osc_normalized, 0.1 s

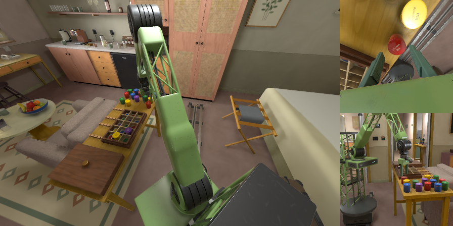R 822 -181 83, 0 0 -100, -8 -100 0, 64. Base. Camera 7 147 754, 58 -42 -70, -59 -81 0

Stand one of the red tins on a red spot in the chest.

[-0.003, -0.005, -0.011, 0.000, 0.000, 0.000, -0.23, 0.000, 0.000, 0.000]
